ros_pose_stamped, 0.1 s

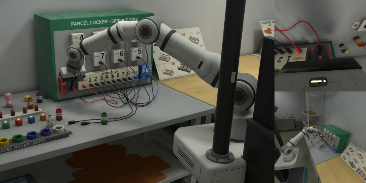R 669 518 81, 45 12 -89, -26 97 -1, 11. Base. Camera -940 721 618, 90 -30 -33, -31 -95 2
pose: {position: {x: 0.6687, y: 0.5177, z: 0.0806}, orientation: {x: -0.127, y: 0.963, z: 0.029, w: 0.237}}
gripper: {position: 0.0109}
base: {forward: 0.0000, left: 0.0000, turn_left: 0.000}

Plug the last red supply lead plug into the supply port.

pose: {position: {x: 0.6787, y: 0.5200, z: 0.0814}, orientation: {x: -0.127, y: 0.961, z: 0.031, w: 0.242}}
gripper: {position: 0.0000}
